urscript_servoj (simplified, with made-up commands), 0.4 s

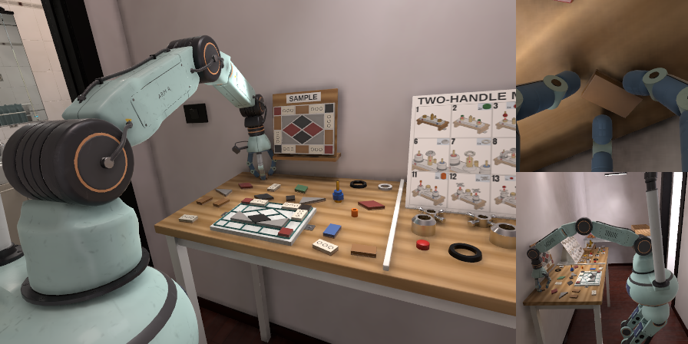R joints -8 54 58 -5 60 -16, 638 78 21, 1 -6 -100, 90 44 -2, 40, tips 0 -28 146, 24 14 146, -24 14 147. Torso joints 275. Base. Camera -230 -426 348, 81 49 -30, 49 -87 -11
servoj([-0.1401, 0.9494, 1.0056, -0.0875, 1.0501, -0.2708])
rq_move(183)
set_thumb([0.000, -0.028, 0.146])
set_index([0.024, 0.014, 0.146])
set_middle([-0.024, 0.014, 0.147])
set_torso([0.275])
set_base([0.000, 0.000, 0.0000])

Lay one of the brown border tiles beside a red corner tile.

servoj([-0.1403, 0.9545, 1.0066, -0.0877, 1.0434, -0.2702])
rq_move(193)
set_thumb([0.000, -0.024, 0.146])
set_index([0.020, 0.012, 0.146])
set_middle([-0.020, 0.011, 0.147])
